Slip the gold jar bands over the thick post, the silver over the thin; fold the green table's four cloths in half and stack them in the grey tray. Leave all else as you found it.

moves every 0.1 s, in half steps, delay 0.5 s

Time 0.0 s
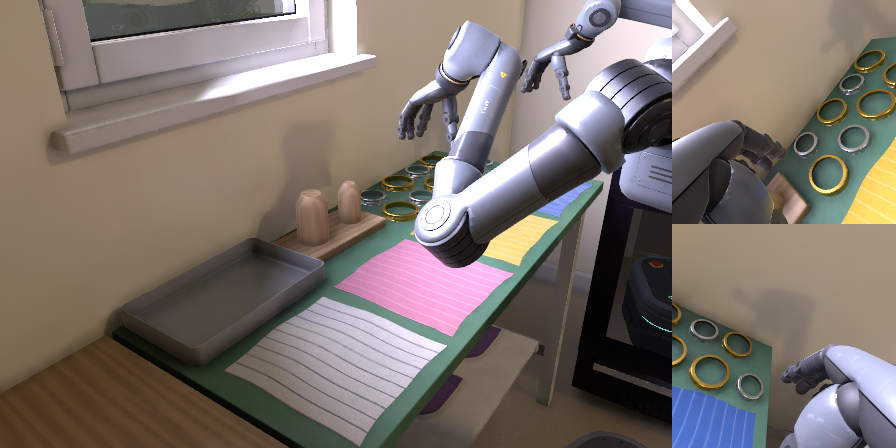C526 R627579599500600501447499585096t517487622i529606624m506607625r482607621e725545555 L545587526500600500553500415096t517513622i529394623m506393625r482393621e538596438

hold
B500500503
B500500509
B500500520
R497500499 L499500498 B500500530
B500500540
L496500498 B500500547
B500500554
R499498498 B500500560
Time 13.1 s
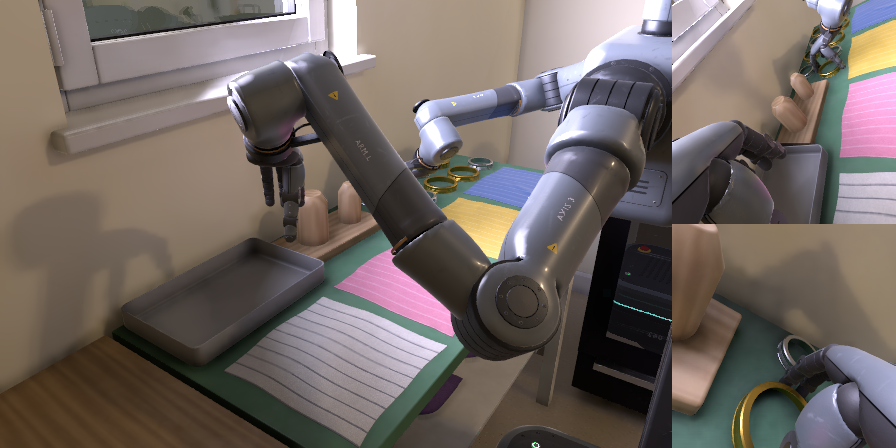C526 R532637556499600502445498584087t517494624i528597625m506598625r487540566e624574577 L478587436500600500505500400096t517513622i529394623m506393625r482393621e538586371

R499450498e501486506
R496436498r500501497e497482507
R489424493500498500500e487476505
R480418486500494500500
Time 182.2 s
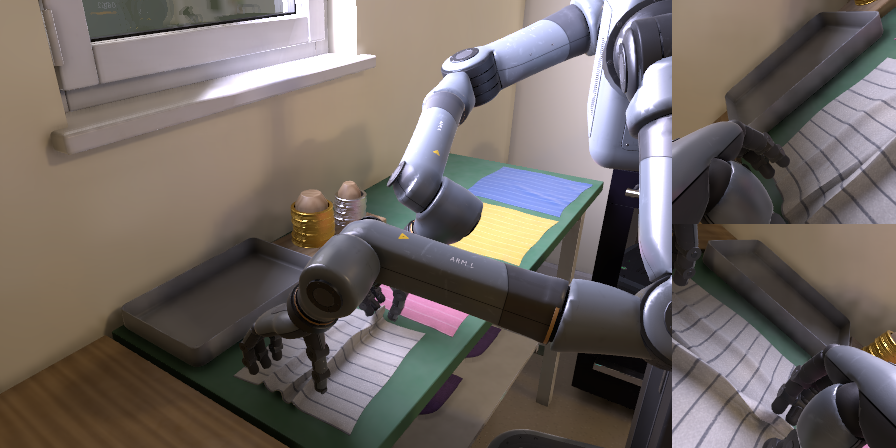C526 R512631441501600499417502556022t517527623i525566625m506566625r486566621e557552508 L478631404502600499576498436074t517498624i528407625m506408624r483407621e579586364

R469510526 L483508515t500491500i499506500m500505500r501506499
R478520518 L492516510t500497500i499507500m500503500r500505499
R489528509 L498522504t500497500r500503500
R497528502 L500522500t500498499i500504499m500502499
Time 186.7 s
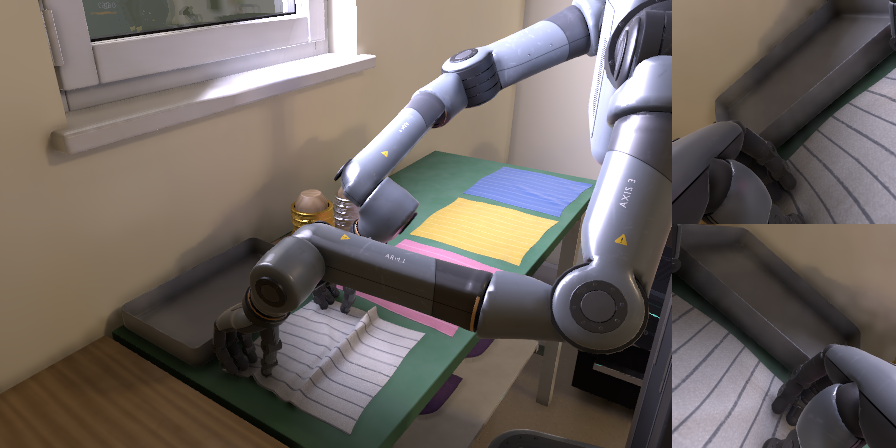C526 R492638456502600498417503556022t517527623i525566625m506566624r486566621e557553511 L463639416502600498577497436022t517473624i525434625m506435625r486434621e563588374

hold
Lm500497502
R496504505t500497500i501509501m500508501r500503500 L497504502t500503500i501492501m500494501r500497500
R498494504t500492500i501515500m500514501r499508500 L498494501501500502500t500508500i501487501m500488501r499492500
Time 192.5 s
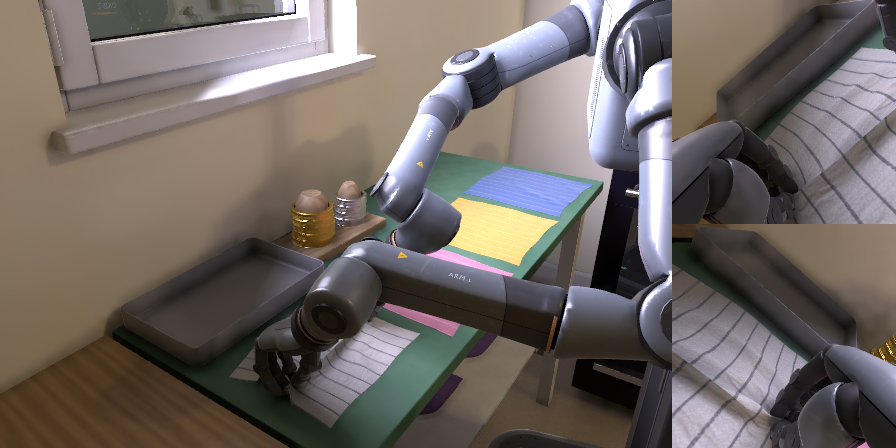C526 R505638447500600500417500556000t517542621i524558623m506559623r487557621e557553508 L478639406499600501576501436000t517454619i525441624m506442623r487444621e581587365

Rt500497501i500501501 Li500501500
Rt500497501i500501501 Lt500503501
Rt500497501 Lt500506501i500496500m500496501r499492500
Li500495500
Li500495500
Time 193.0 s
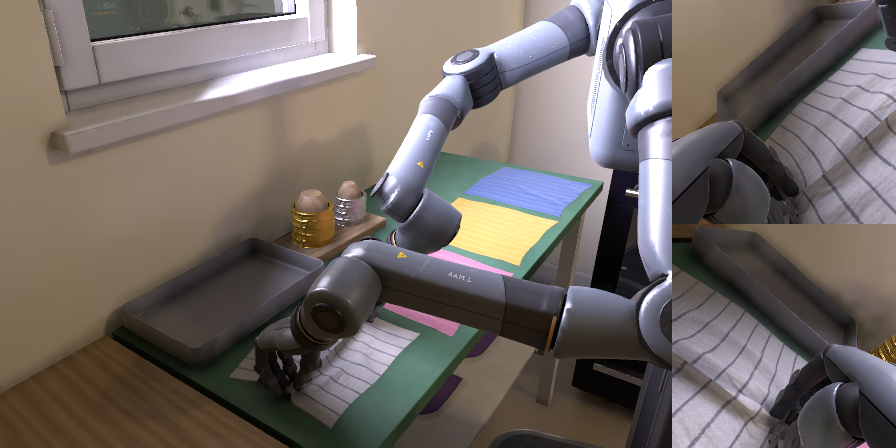C526 R505638447500600500417500556002t517540622i524557624m506559624r487554621e557553508 L478639406499600501576501435000t517459621i524442624m506443623r487446621e581587365

R499504498r500499500 Lt499505501i500495501m500497501
Rt501503501i499488495m500488493 Lt499506502m500496501
Lt499507502
Rt501502500i499490495m500489493 Lt499507502i500496501
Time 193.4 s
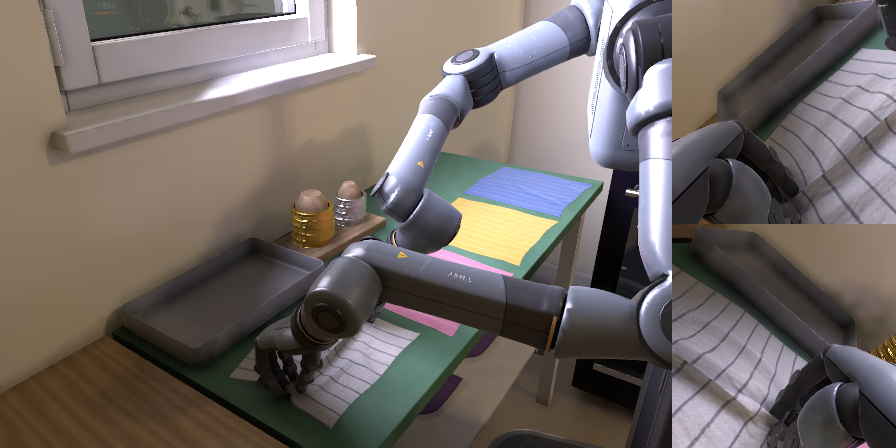C526 R505638447500600500417500556004t517538623i524558624m506559624r487554621e557553508 L478639406499600501576501435005t517464623i525442624m506442624r487445621e581587365

Ri499491495m500493495 Lt499508502m500497501
Lt499508501
Lt499509501
Lm500498501
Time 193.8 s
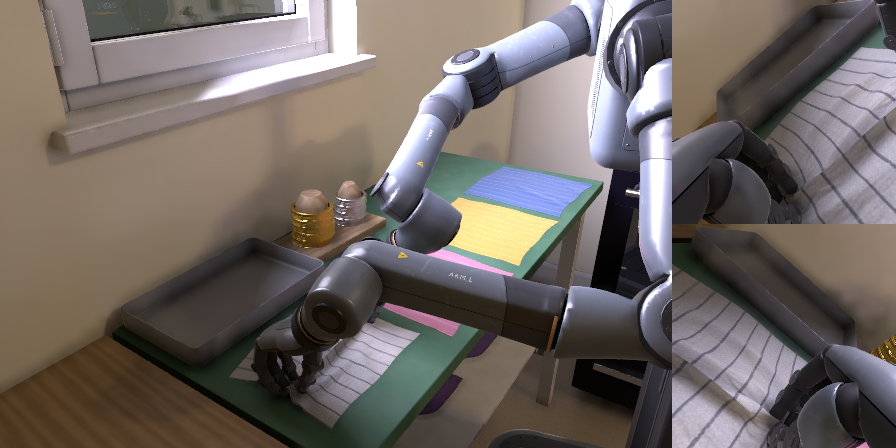C526 R505638447500600500417500556001t517538623i524556623m506556623r487554621e557553508 L478639405499600501576501435008t517464623i525439624m506440624r486439621e581587365

Lt499508502
Li500498501
hold
Lm500499501
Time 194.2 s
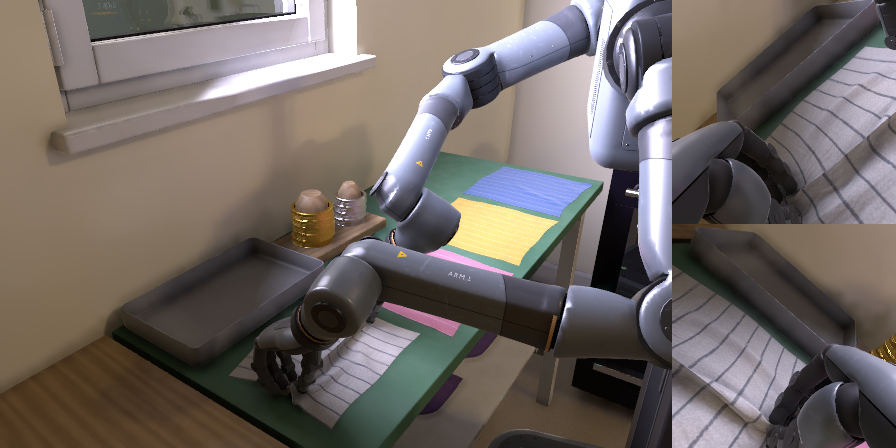C526 R505638447500600500417500556000t517537624i524552621m506550619r487553621e557553508 L478639406499600500576501435011t517465623i525437625m506438624r486439621e581587365

Li500499500
hold
Lt500506500i501492500m500490500r499491499
Lt499509499i501488501r499489501
Lt499512499i502483502m500485503r499483503
Lt499507501i502483502m500483504r499483502
Lt500500501i502483501m500483503r498483501
Lt501496501i502483500r498483499
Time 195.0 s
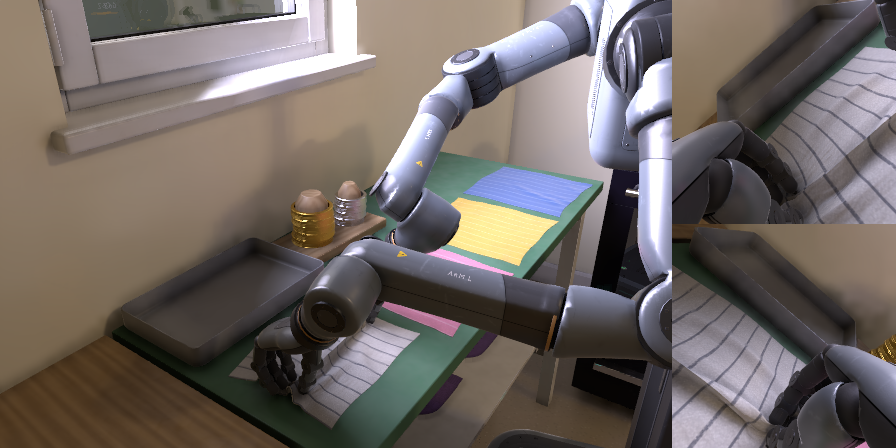C526 R505638447500600500417500556000t517537624i524551621m506550618r487553621e557553508 L478639406499600500576501435014t517468624i525437625m506438625r486439621e581587365

R498506501 L495512503t501496500i502484499m500484501r498483498
Lm500484502r499484498
Li501493500m500484502r499489498
Lt500496500i500496500m500483501r499493499
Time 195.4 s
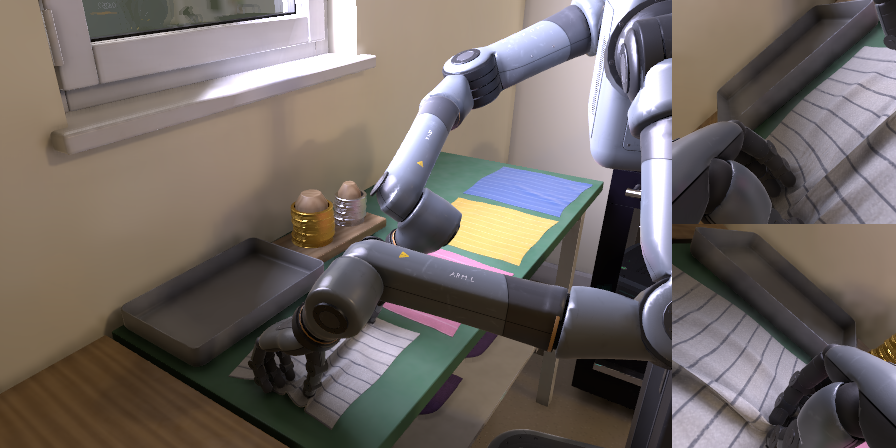C526 R505638447500600500417499556000t517536624i524551621m506549618r487553621e557553508 L479638405499600500576501436032t516477623i526428626m506428625r485421624e581587365

Lt500497500i500496500
Li500495500m500483501
Lt501494499m500484500
Li500496499m500484499
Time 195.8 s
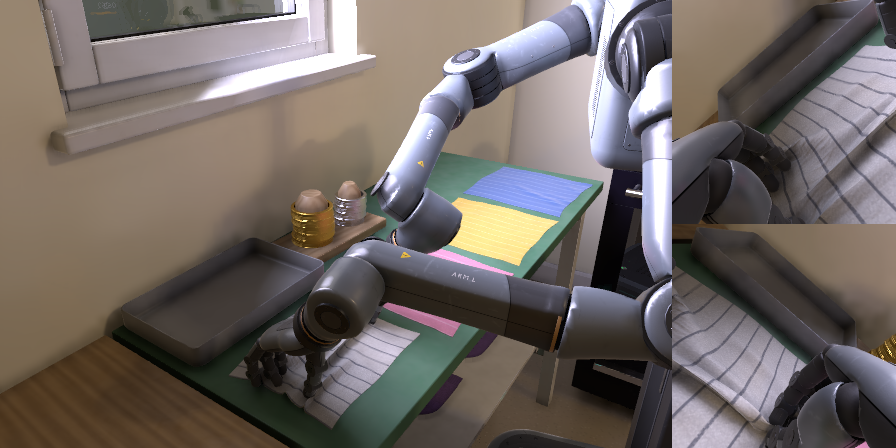C526 R505638447500600500417500556000t518536624i524551621m506548618r487553621e557553508 L479638405499600500577501436043t516475624i528409625m506422625r483400622e582587365

R499506498
L497512502
hold
hold
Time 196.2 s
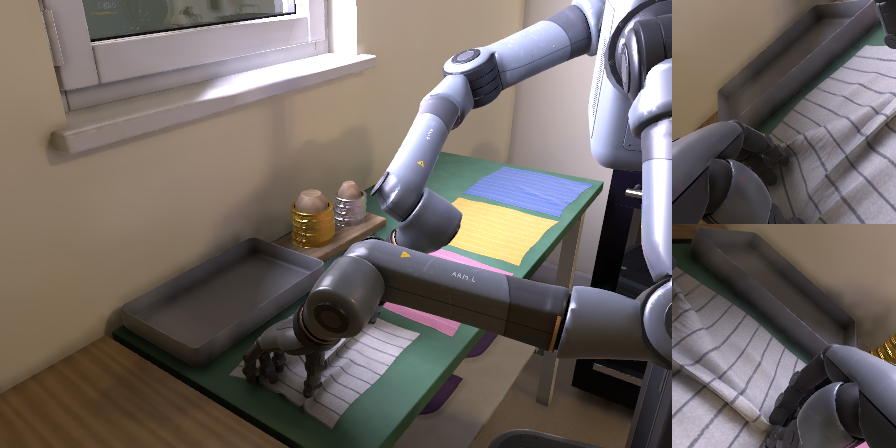C526 R505638447500600500417500556000t518536624i524551621m506548618r487553621e557553508 L479638405499600500577501436050t516475624i528402626m506414625r482393621e581587365

R499492498501498502500t499497499i501510504m500513507r499508500e501504506 L497500502504500502500t501515500i499508501m500514500r501515500
R499480498502496503500t499490499i502519504m500522508r499511500e503506512 L498490501t501531498i499507500m500510500r501511500
R497474499503496505500t499483499i502528504m500529507r499515500e499498510 L498480501502500503500t501541496i500500499m500501500r500504500
R501472497503496505500t500482500m500521502r499516500 L500476500503500505500t500528497i501492499m500487500r499492500
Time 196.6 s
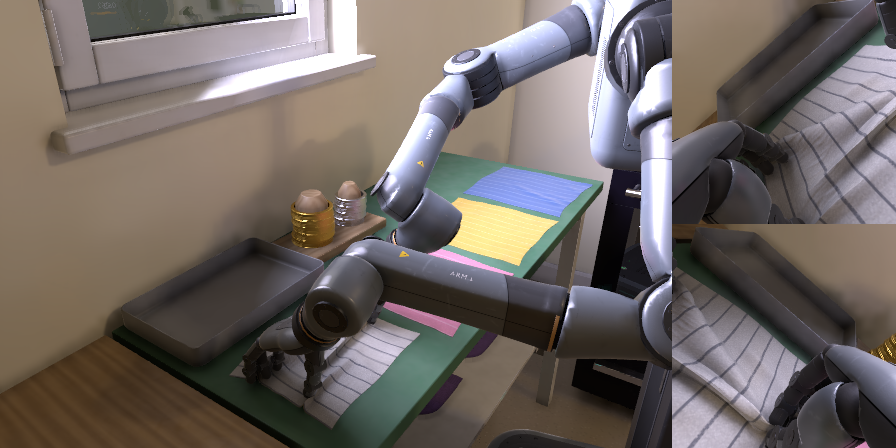C526 R505638447500600500417500556000t518536624i524551621m506548618r487553621e557553508 L479638405500600500576500436060t516476624i529399625m506399625r482393621e581587365

R504476495503494505500t500483500i501515500m500515499r498517500 L503478498t500512498i501491499m500486500
R505484492502494503500t500484501i501513500m500513499r498520500 L502482496504500502500t500501500r499493500
R505494490502492503500t500483500i501515499m500515499r498519500 L502488496505500504500i500497500m500496500
R506500487503490505500t500482500i502516500m500517500r498518500 L505492497506500506500
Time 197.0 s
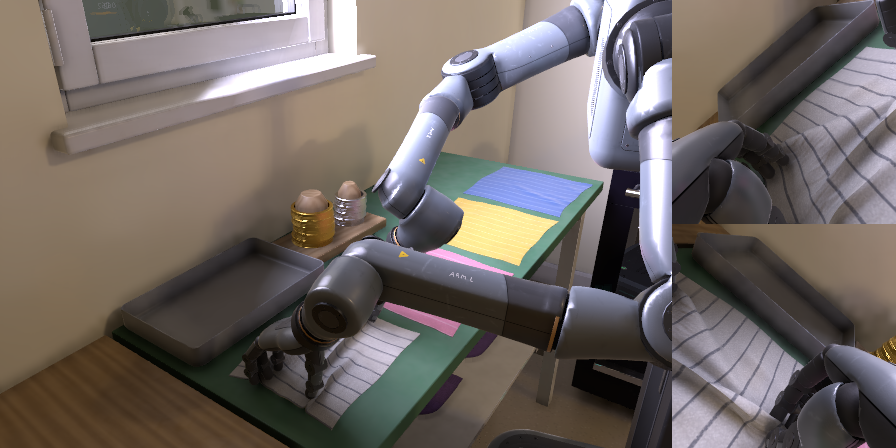C526 R505636447499600501417498555009t517533623i525559624m506559623r486559621e558554509 L478638405499600501576501435064t517487625i528405625m506408625r483404621e582587364

R508502486503490505500t500482498i502516499m500517500r498517500 L507496496504500507500
R510502485503492505500t500486498i501512499m500514500r499514500 L510502494504500507500
R511502487502492503500e503510493 L510504494506500506500
R507502489502492503500i500502499e504512500 L509504495505500504500
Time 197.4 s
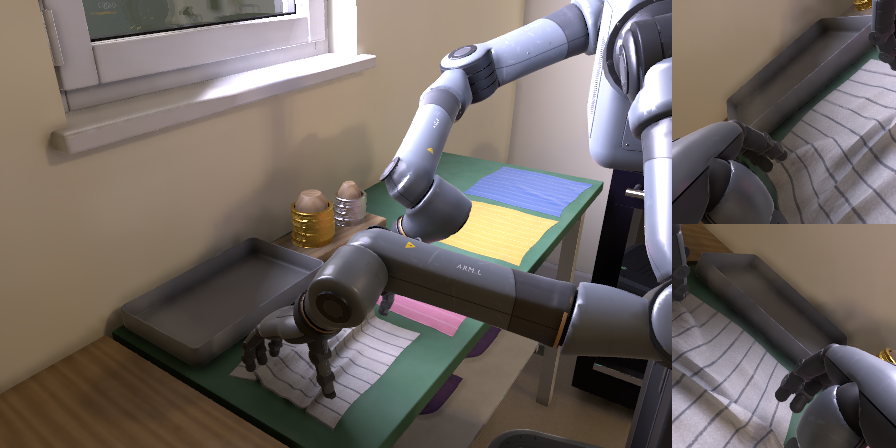C526 R506631446495600503414494551055t517512623i527583625m506583625r484580621e557552510 L479633405497600503576505436096t517514621i529396624m506394625r482395621e583586363

R504502495e503508501 Li500498499
hold
R500500500i500501500
hold
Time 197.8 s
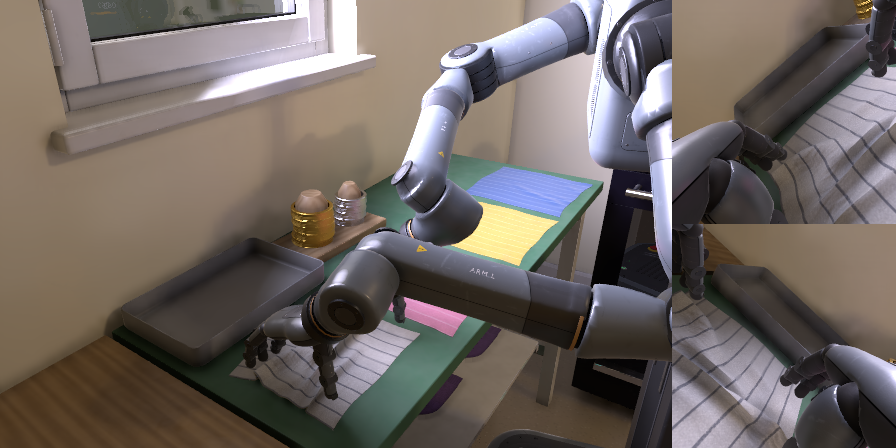C526 R507631442491599505411490545096t517490622i529604624m506604625r482603622e557551508 L480632404492599507576511436096t517513622i529396624m506393625r482393621e587586363

hold
hold
hold
hold
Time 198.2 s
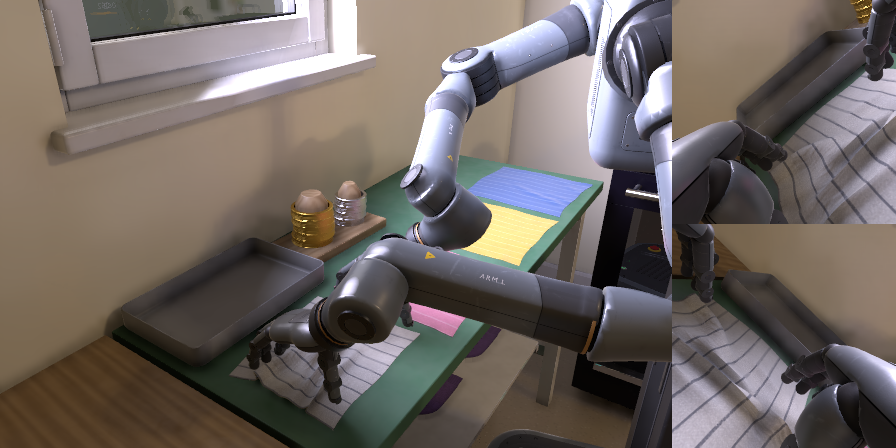C526 R508631441489599505410488542096t517487622i529605623m506607625r482607621e557553508 L481632403490599509576514436096t517513622i529397624m506393625r482393621e589586363

R500506500 L500504500
R500514500 L500512500
R500520500 L501518502501500502500
R498520501 L501518502
R500516500 L501516502
R500512500 L500512500
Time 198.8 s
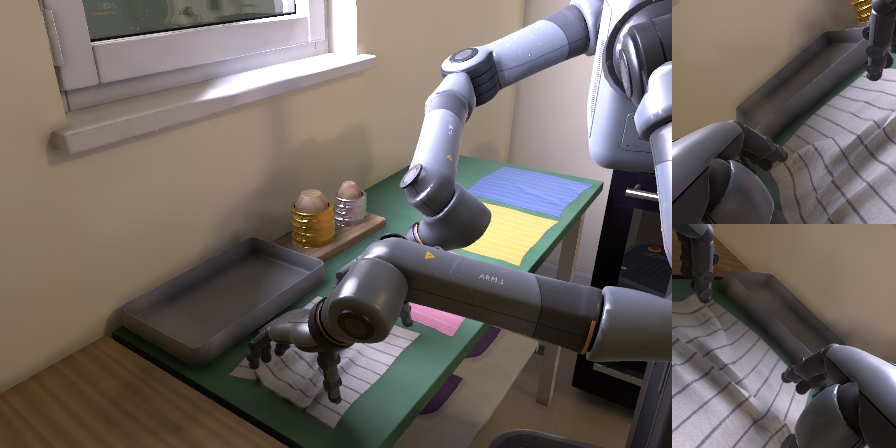C526 R508631441489599505410488542096t517487622i529606623m506607625r482607621e557553508 L481632403490599509576514436096t517513622i529398625m506393625r482393621e589586363

R500508500 L500510500
R500506500 L500508500
R500506500 L500508500
R498506501
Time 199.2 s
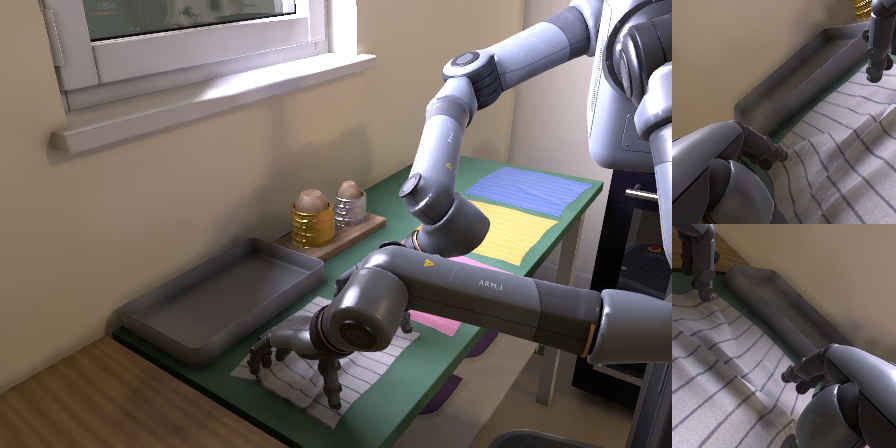C526 R508635441489599505410488542096t517487622i529606623m506607625r482607621e558554507 L481636403489599509576514436096t517513622i529398625m506393625r482393621e590587363

L502506499t500499501
hold
R501502502t501501500
hold
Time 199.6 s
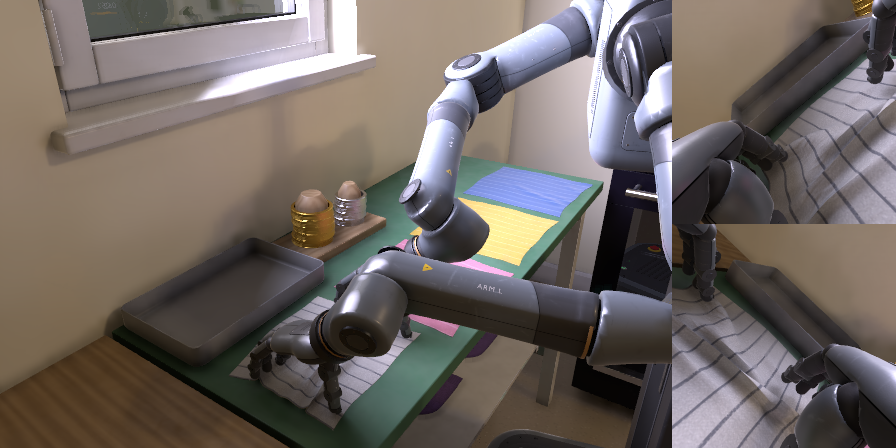C526 R508637441489599505410488542096t517487622i529606623m506607625r482607621e558555506 L481637404489599509576514436096t517514622i529398625m506393625r482393621e589587364

R500504500 Lt500499501
hold
L499506498
hold
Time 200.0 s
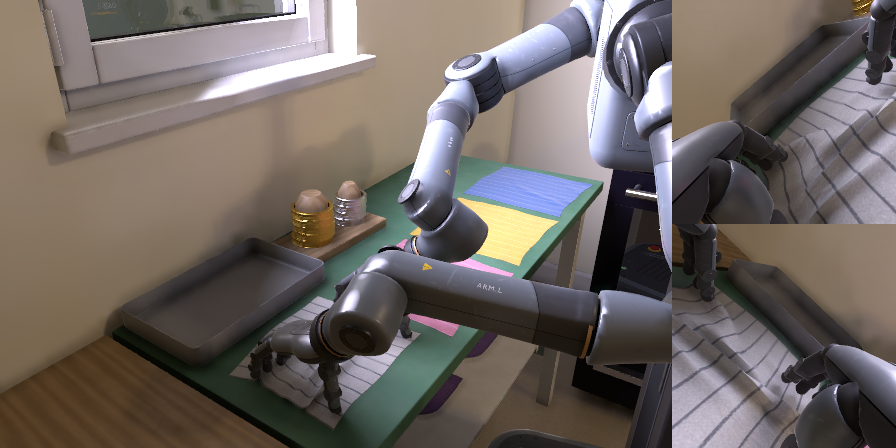C526 R508637441490599505410489542096t516486622i529606623m506607625r482607621e558555507 L481637404489599509576514436096t517513622i529398625m506393625r482393621e589587364

Lt501498501
hold
Rt501502501
R503502498t501502500 L504504495
R508504493 L509506492
R511504491t501502500 L513506490
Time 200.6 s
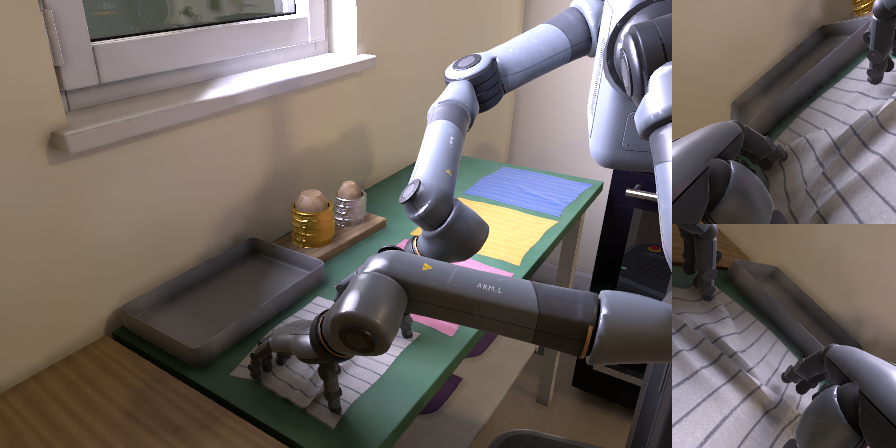C526 R508637441490599505410489542096t517487621i529606623m506607625r482607621e558555507 L481637404490599509576514436096t517513622i529398625m506393625r482393621e589587364

R513504490 L514508489
R513506490t502501501 L513508487t500504499
R513506487 L513508487t500505499
R515506486 L513508487t500507498
R515506486t503495499 L515508486t500509497
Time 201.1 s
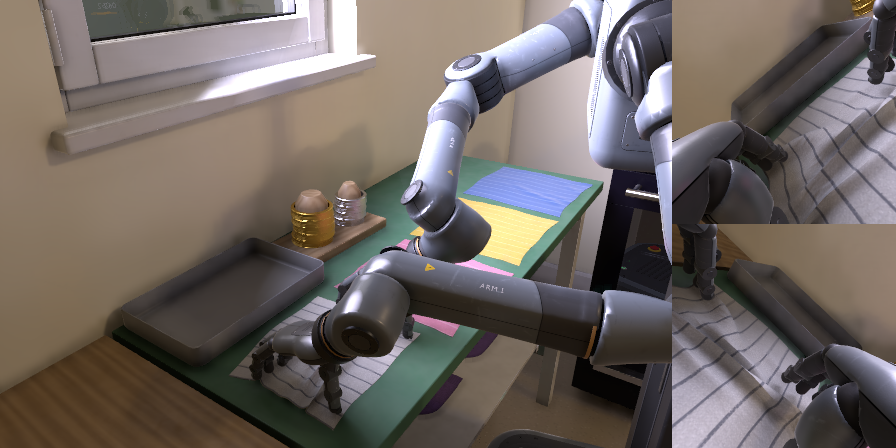C526 R509637440490599505410489542096t516490622i529606623m506607625r482607621e558555506 L482637403489599509576514436096t517509623i529398625m506393625r482393621e590587363

R517506485t504493498 L515508486t500510497
R517506485 L515508486t500510497
R515506486t504492498 L515508486t500509497
R515506486t504493499 L515508486t500509497
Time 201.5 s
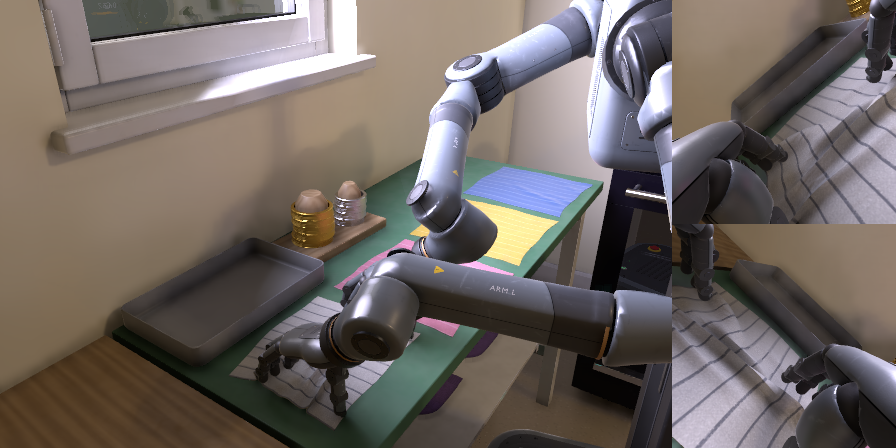C526 R511637439490599505410489542092t515498624i529606623m506607625r482607621e559555506 L484637401489599509575514436095t517507624i529398625m506393625r482393621e593586362

R516506488t504493499 L513508487
R516506488 L513508487
R515506486 L515508486
R517506485 L515508486
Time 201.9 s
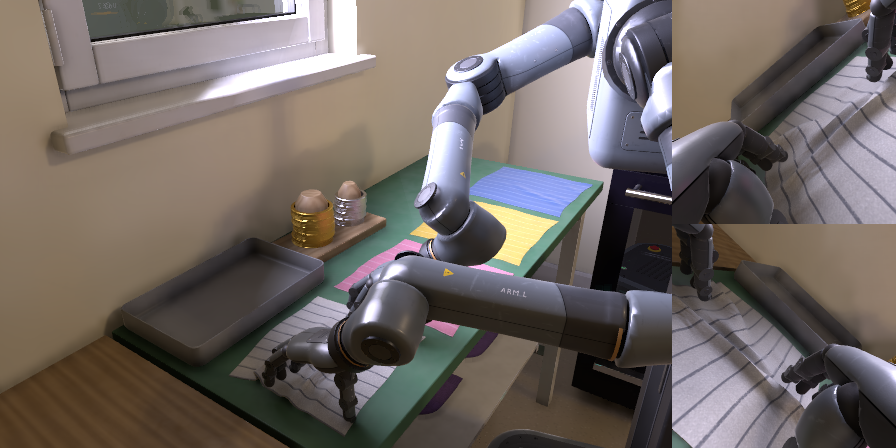C526 R513637437490599505410489542092t517498623i529606623m506607625r482607621e559556504 L487637399489599509576514436096t517512622i529398625m506393625r482393621e595585361

R518506487 L515508486t501505498
R516506488 L515508486
R516506488t501493499 L515508486t501505498
R515506486 L515508486
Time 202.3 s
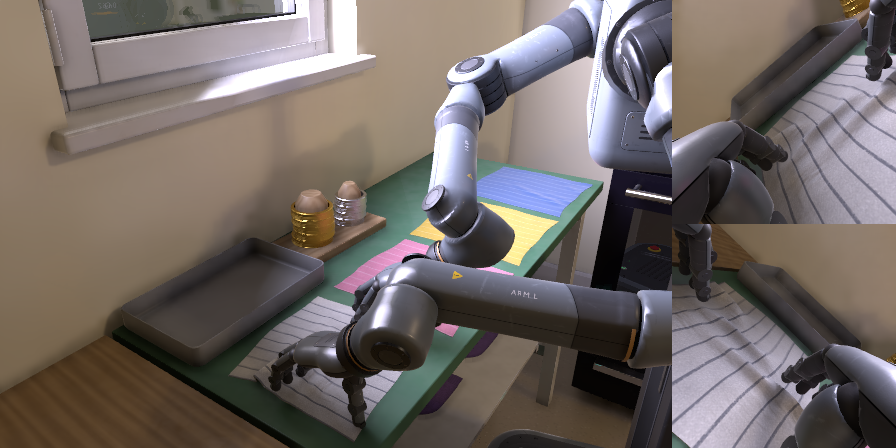C526 R516637435490599505410489542091t519499623i529606623m506607625r482607621e559556503 L489638397489599509576514436096t517514621i529398625m506393625r482393621e598584361

R515506486 L515510486
R516506488t500493499 L515510486
R513506490 L512510488
hold
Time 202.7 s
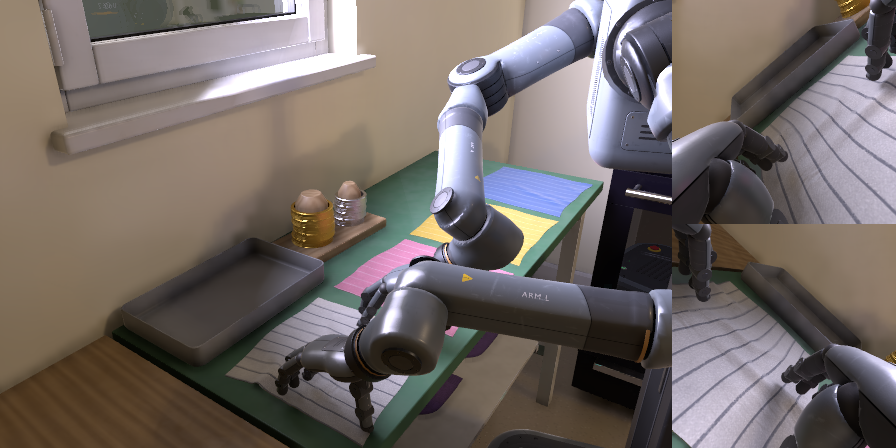C526 R518637434490599505410489542091t520499623i529606623m506607625r482607621e559556502 L492638395489599509576514436096t517514621i529398625m506393625r482393621e600583360

hold
Rt500493499
Lt501507497
Rt499493499 Lt501508497
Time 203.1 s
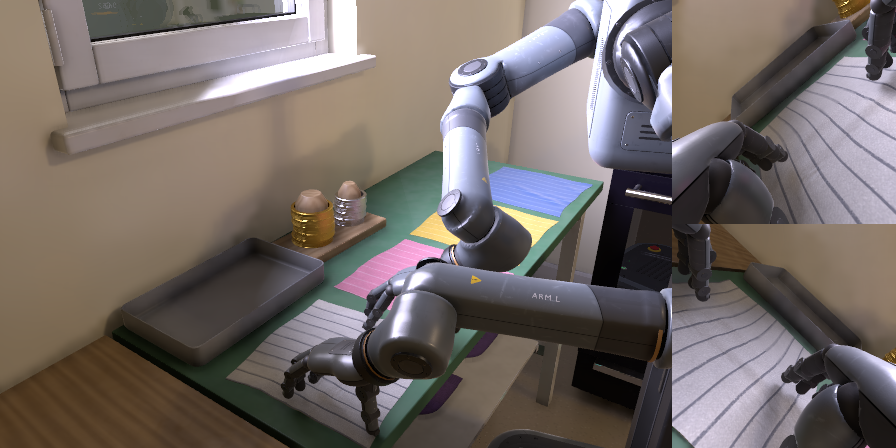C526 R520637432490599505410489542091t520499624i529606623m506607625r482607621e560556500 L494637394489599509576514436096t517512622i529397625m506393625r482393621e602582359

hold
hold
hold
Rt499492498
Lt500508497
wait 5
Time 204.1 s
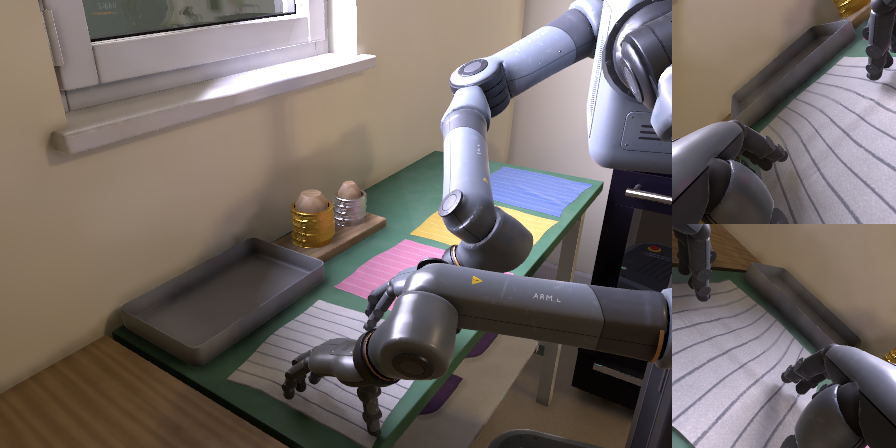C526 R521637432490599505410489542090t519500624i529606623m506607625r482607621e560556500 L494637393489599509576514436096t517512622i529397625m506393625r482393621e603582359

hold
hold
hold
hold
hold
Rt499493499
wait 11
Rt498492499
hold
hold
hold
R505492497500500500500t499502501i500498501m500497500r500498500e503508505 L506496494500500500500t500501500i500502501m500503500r500503500
R505480497t499507500i499492501m500491500r501492500e504512514 L506484494499498498500t500493502i499507501m500508500r501508500
R498474501500502500500t499512500i499489501m500488500r501489500e500504512 L499476498499498498500t500487502i499511500m500511499r501511500
R496474505498502497500i499488500m500488500r501490499 L497474502498500497500t500488502i499511500m500511500r501510499
R488482512498504497500t500507499i499488500m500488500r501490499 L491480508498500497500t500488500i499509499m500512500r501510499
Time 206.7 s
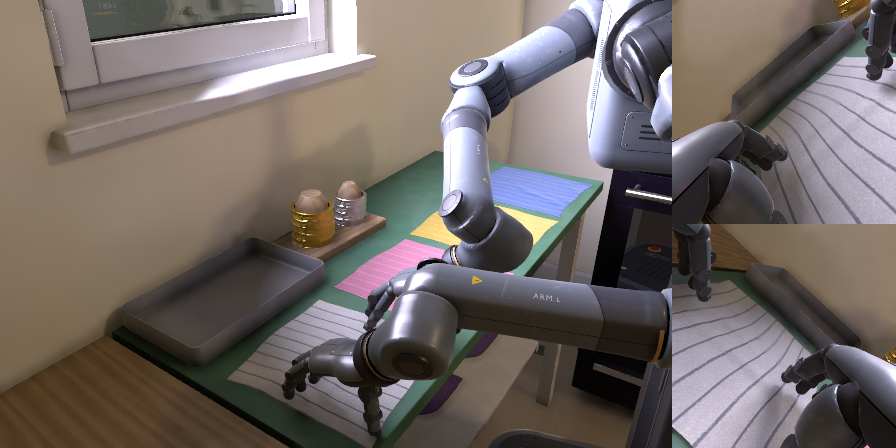C526 R521636431490599505410489542091t518499624i529606623m506607625r482607621e560556500 L494637393489599509576514436096t517513622i529396624m506393625r482393621e603582359

R483490515498504497500t500510500i499488500m500488500r501489500 L483486510498498497500t500488500i499511500m500512500r501511500
R480494517499504494500t500509500i499488500m500488500r501488500 L479492512497496495500t500488500i499511500m500512500r501512500
R476498519499504494500i499488500m500488500r501488500 L476498514495496496500t500487500i499512500m500512500r501512500
R475500520498504497500i499489500m500488500r501488500 L474500515495496496500t500489500i499511500m500512500r501512500
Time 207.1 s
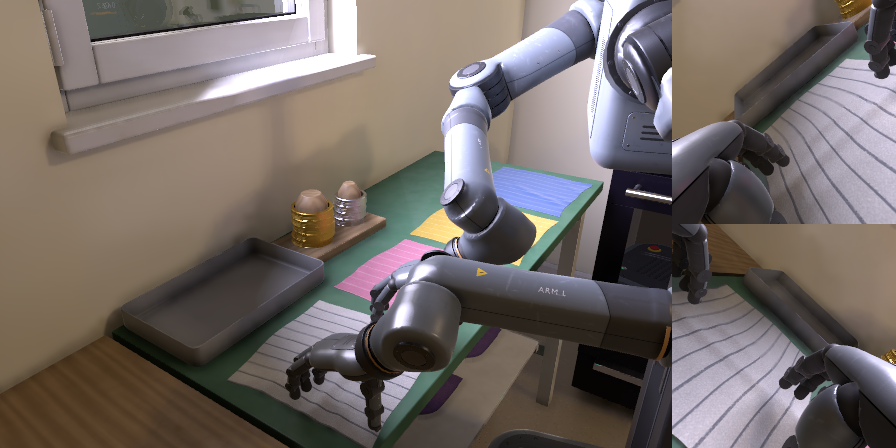C526 R521632431491599504410490543074t517506624i528596625m506597625r483597621e560558502 L495634392491599507577512437084t517505624i528406625m506402624r483402621e603581358

R475500520498504497500t500502500i500495500m500495500r500495500 L474498515497496495500t500490500i500505500m500505500r501506500
R475500520498504497500t500502500i500496500m500495500r500495500 L476500514497496495500t500498500i500504500m500505500r500505500
R477500521498504497500t500503500r500497500 L476500514496496498500t500498500m500503500r500503500
R478504518497502495500t500500499i500499500m500499500 L479504515496496498500t499497500
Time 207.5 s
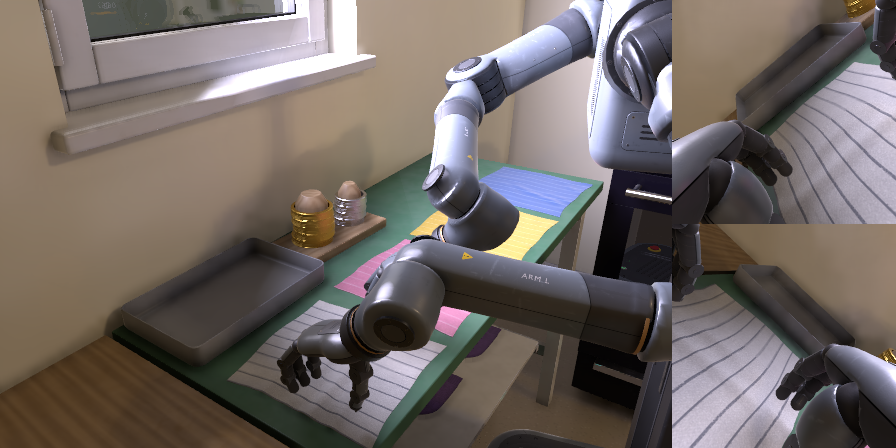C526 R517630434495600503411494546049t517516624i527581625m506582625r484584621e559556505 L491631395494600505578508438057t517491624i527419625m506417625r484416621e599581358

R481508516498502497500t501508498i500495499m500497499r500498500 L482508513498496497500t500492499i500505499
R490514511499502498500t500502500i500499500m500499500 L489514509t500499500i500500499r500501500
R497518502t500505500i500497500m500498500 L497520502t500499500i500499500
R500514500t499498501i500502500m500501500 L500512500
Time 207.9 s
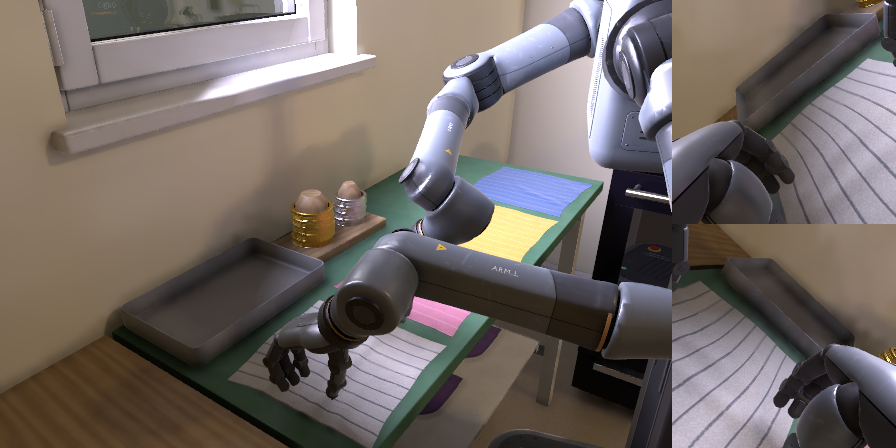C526 R512630439498600502413497549038t517518624i526573625m506573625r485575621e558555508 L485631398498600502580503440039t517482624i526427625m506426625r485425621e591583359

Ri500502500m500501500
hold
Rt500499500
L500502500
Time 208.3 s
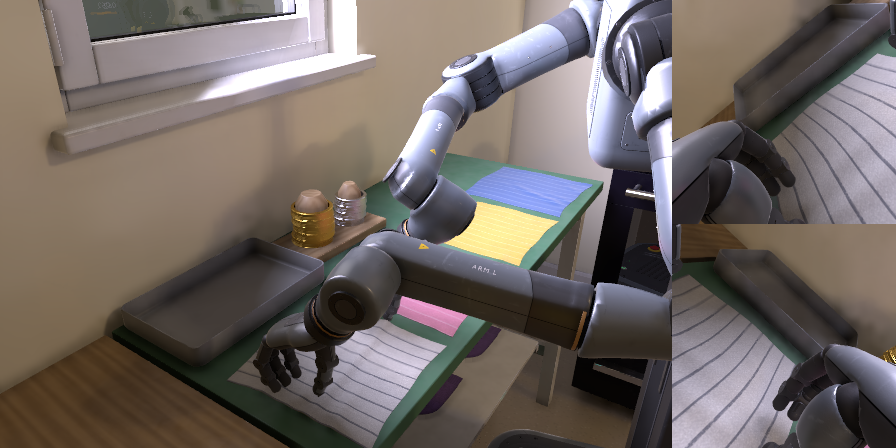C526 R509632442500600500413500550031t517523623i526570624m506571624r485572621e558556510 L482634400500600501581501442032t517478623i526430624m506428625r485428621e586585361

R498508501 L499508503499502498500
R498516504 L499516503
R499518503497500499500 L499518503
R500516500 L499516503t500501500
R500512500500502500500 L500512500498500501500
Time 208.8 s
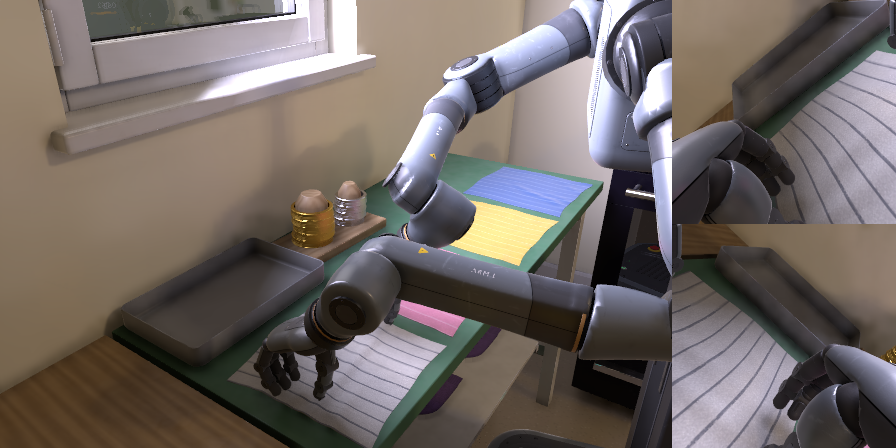C526 R509633442500600500413500550033t517522624i526572624m506572624r485572621e559556509 L482635400499600501581501442033t517478623i526428625m506428625r485428621e586585361

R500510500 L500510500
R500508500 L502510499
R500508500
L499508498
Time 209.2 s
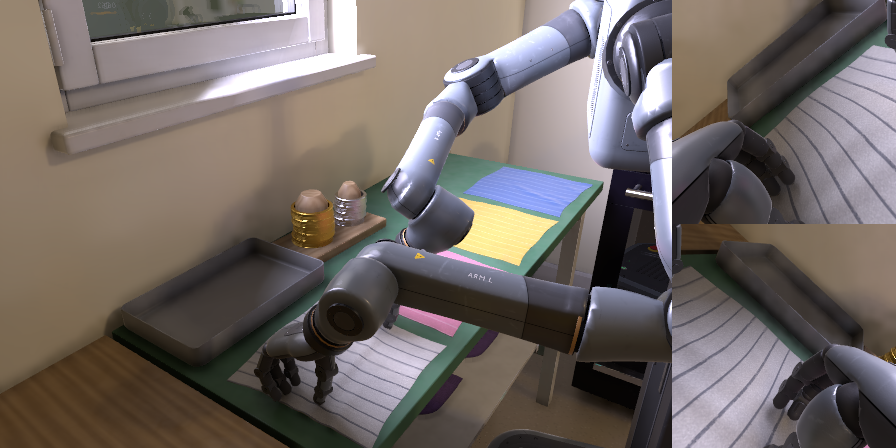C526 R508636442500600499413501550034t517521624i526572625m506572624r485572621e559557509 L482638400500600500581500441033t517478623i526428625m506428625r485428621e586585362

R500506500
Li500499500
hold
hold
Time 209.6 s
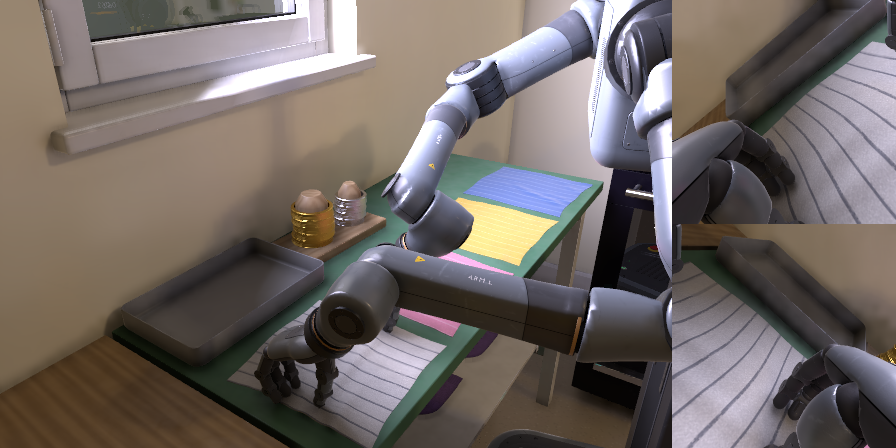C526 R508638442500600499414500550034t517522623i526572624m506572624r485572621e560558508 L482639401499600500581501441033t517478623i526428625m506428624r485428621e586586362

Rt500505500i500496500m500496500r500495500 Lt500496500i500504500m500504500r500505500
R498504501 L500506500
Ri500496500m500495500r500495500 Lm500505500r500505500
Rt500506500i500495500m500495500r500495500 L500506500502500499500t500495500i500505500m500505500r500505500
R498506501t501501500i500495500m500495500r500495500 Lt500495500m500505500r500505500
R498506501501500502500i499494500m500495500r500495500 L500508500500500500500i499506500m500505500r500505500
R498506501i499493500m500495500r500495500 L497508499501500502500t500494500i499506500m500505500r500505500
R498504501i499493500m500495500r500495500 L496506500t500498500i499506500m500505500r500505500
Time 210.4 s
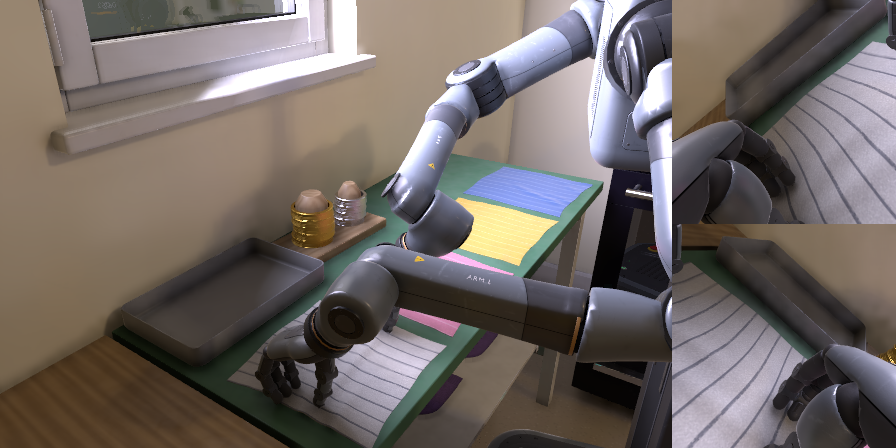C526 R508638442500600499414500550031t516522624i526570625m506570624r485569621e560558508 L482639401499600500581500441031t517478624i526429625m506430625r485431621e586586362

R497504502i499493500m500495500r500495500 Li499506500m500505500r500505500
R498506501i499491499m500495500r500495500 Li499506500m500505500r500505500
R500506500502500499500i499491499m500495500r500495500 L498506501i499506500m500505500r500505500
Ri500496499m500495500r500495500 Li499507499m500505500r500505500
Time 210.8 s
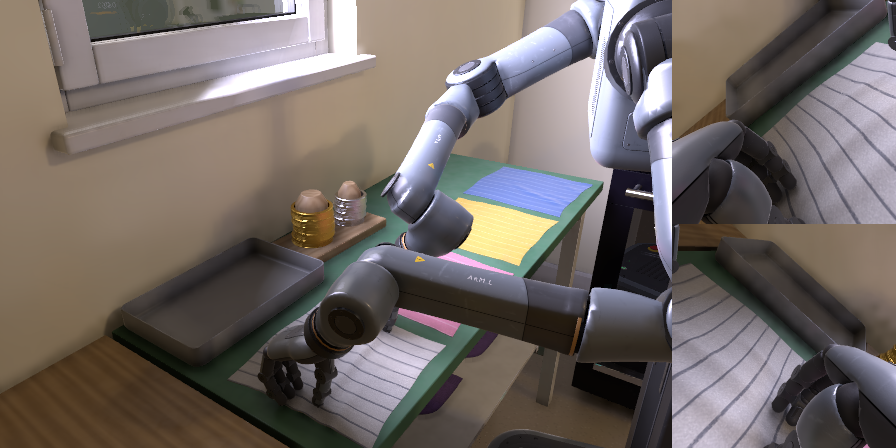C526 R508638442499600499414500551027t516522624i525567625m506565625r486563621e560558508 L482639401499600500581501441024t517476624i525434625m506436625r486437621e586586362

Rm500495500r500495500 Li499507499m500505500r500505500
Rm500494500r500495500 Lt500497499i499507499m500505500r500505500
Rm500494500r500495500 Lm500506499r500505500
R502504499t500505500i500495499m500499500r500498500 L498504501t500488498i500503499m500502499
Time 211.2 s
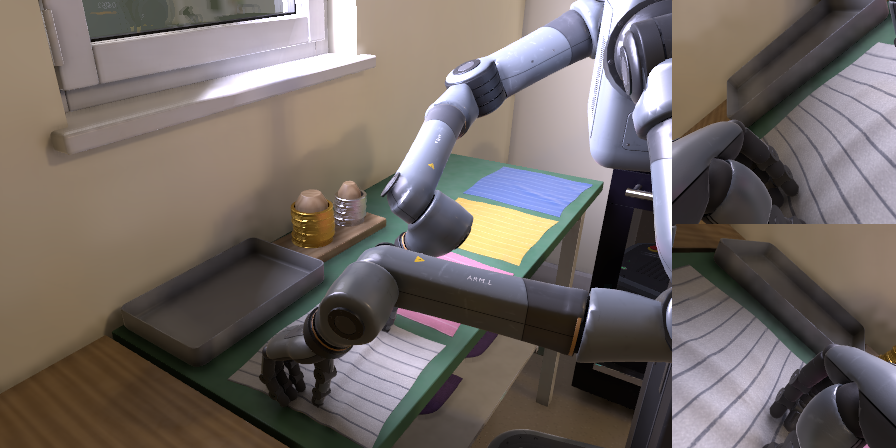C526 R507638442499600500414499551021t517522624i525562626m506558625r487557621e559558508 L481638401499600500581501441018t517477624i525441625m506442625r487443621e586586362

Rt501520495i499487495m500496497r500499500 Lt502472493i499511495m500506497
Rt503535488i498480492m500492495r500499500 Lt504459484i499518490m500508494
Rt505542481i498477489m500488493 Lt505462481i498519490m500511494
Rt504529485 Lt505469484
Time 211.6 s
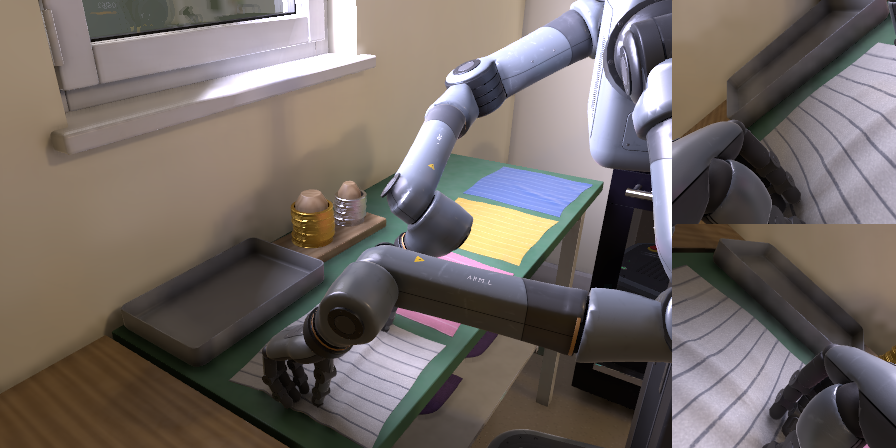C526 R507638442499600500414499551017t517523624i525561626m506552625r487551621e559558508 L481638401499600500581501441012t517477624i524449625m506448625r487449621e586586363

Ri499482491m500491496 Li498520489
Rt505526486i498481491m500490496 Lt506471484i498522488m500509496
R502496499t504522489i499484493m500494497r500503500 L500496500t506475487i499518491m500506497r500497500
R502488499499498498500t502505498i500500499m500509502r499508500 L501488497t503493496i500500498m500492501r499492500
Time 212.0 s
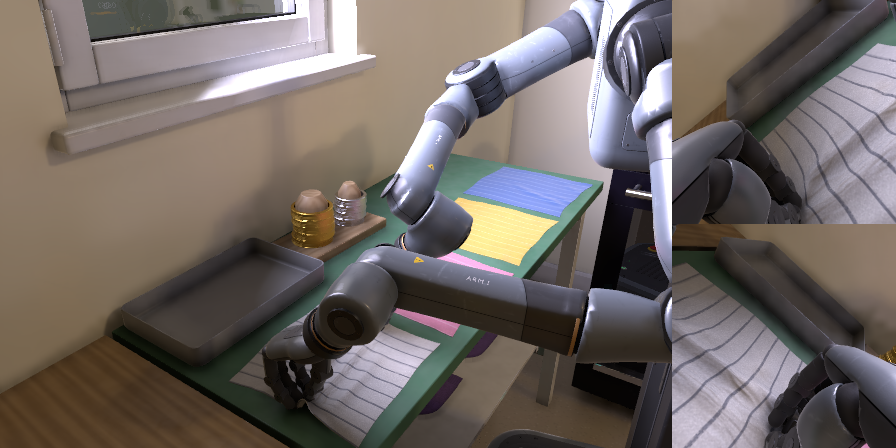C526 R508638442499600500414499551000t518538621i524549622m506547623r487548621e560558508 L481639401499600501581501441000t516461621i523454623m506454622r487452621e586586363

R500480500t501484503i502517502m500521502r498526502 L501480497499500498500t502515502i502482501m500474504r498474502
R501476502t500477503i502521501m500530503r498528501 L500478500t501523503i502473501m500473502r498472501
R501478502t500477504i501516501m500520501r498519499 L500478500i502475502m500481501r498482499
R501482502t499487501i501513500m500511499r499506498 L500480500i501487500m500491499
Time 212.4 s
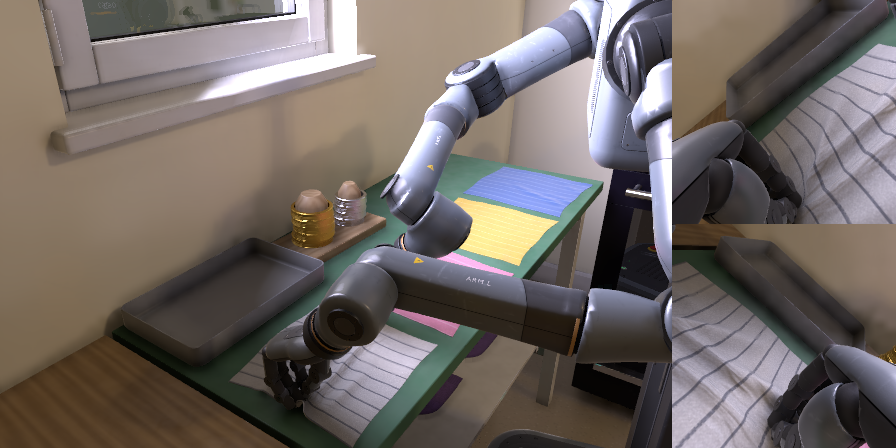C526 R508638442499600500414499551000t517542620i524549623m506545623r487548621e560558508 L481639401499600501581501441000t515458621i523453624m506454622r487453621e586586363

R500486500 L500486500
R500490500t500499500 L500492500
R500496500m500501500 L500494500
hold
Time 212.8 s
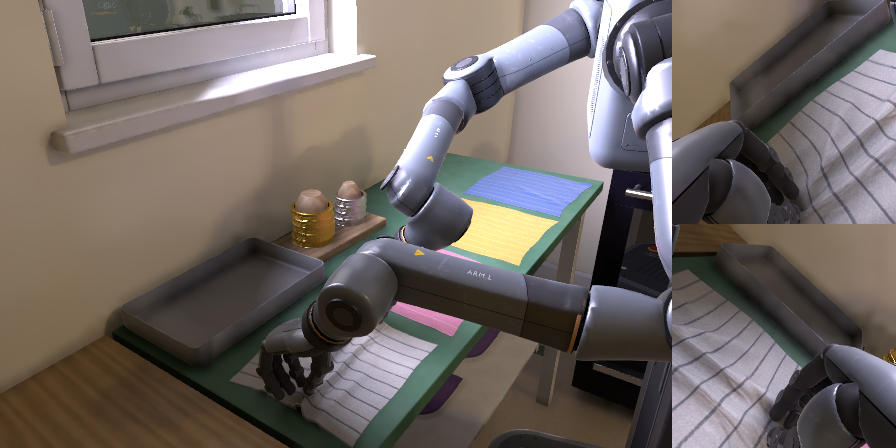C526 R508634442500600500413500550015t517531622i525562625m506564625r485569623e559556509 L481635401500600500581501441016t517469622i525438625m506434626r485431623e585585362

R500500500
hold
hold
Lt501497500i501486500m500487500r499484500
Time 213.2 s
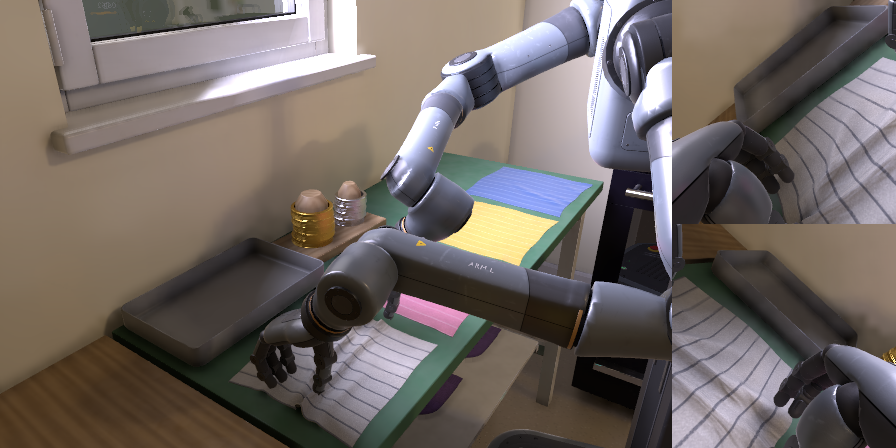C526 R508631442500600500413500550040t517518623i526575625m506575624r485575621e558554510 L481632401500600500581501441039t517482624i526425625m506425625r485425621e585584361

Lr498483501
Lm500489500r498483500
Lr499488499
Lr499491499
Lm500499500
hold
